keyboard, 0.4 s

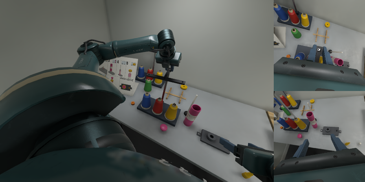R 332 362 138, 16 70 70, 98 0 -22, 74. L 183 299 520, 35 83 43, 86 -9 -51, 21. Base. Head 54 42. Camera 621, 0 67 74, 100 0 0

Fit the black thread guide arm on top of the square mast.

L> a2 f5 s1 k1 j6 x20
